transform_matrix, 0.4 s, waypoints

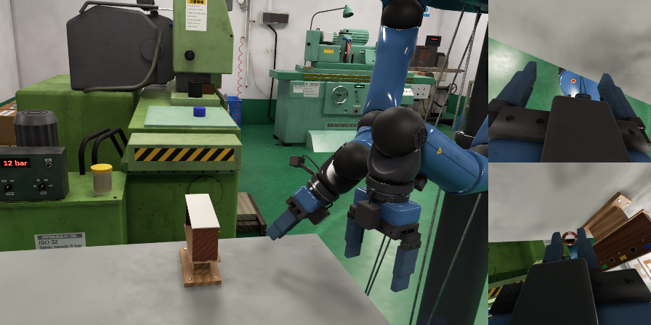R 617 24 927, 50 -37 -78, 81 51 28, 23. L 586 270 979, 0 0 -100, 0 -100 0, 94. Camera 1055 667 1322, -45 -84 -30, -89 46 5
right matrix: -0.290 0.814 0.503 0.617 0.776 0.508 -0.375 0.024 -0.561 0.281 -0.779 0.927; gripper: 0.023
left matrix: 1.000 0.000 -0.001 0.586 0.000 -1.000 0.000 0.270 -0.001 0.000 -1.000 0.979; gripper: 0.094

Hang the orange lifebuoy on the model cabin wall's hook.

right matrix: -0.300 0.559 0.773 0.646 0.500 0.782 -0.372 -0.015 -0.812 0.275 -0.514 0.946; gripper: 0.021
left matrix: 1.000 0.000 0.000 0.586 0.000 -1.000 0.000 0.269 0.000 0.000 -1.000 0.979
